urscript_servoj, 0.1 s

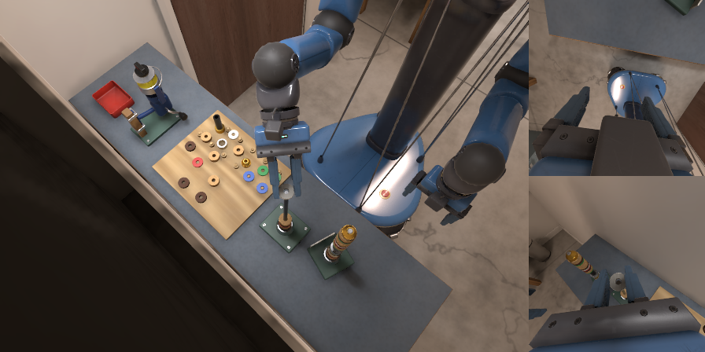R joints -15 16 110 25 -85 152, 587 16 301, 48 57 -67, 76 -65 0, 29. L joints 5 -14 125 0 -111 -5, 338 240 125, 0 0 -100, 0 -100 0, 94. Torso joints 726. Base. Camera 759 162 892, -25 -30 -92, -70 72 -5
servoj([-0.2560, 0.2801, 1.9248, 0.4450, -1.4754, 2.6599]) # right
rq_move(176) # right
servoj([0.0939, -0.2413, 2.1804, -0.0001, -1.9393, -0.0939]) # left
rq_move(0) # left
set_torso([0.726])
set_base([0.000, 0.000, 0.0000])

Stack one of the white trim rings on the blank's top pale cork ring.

servoj([-0.2558, 0.2696, 1.9109, 0.4463, -1.4537, 2.6493]) # right
rq_move(181) # right
set_base([0.000, 0.000, 0.0003])
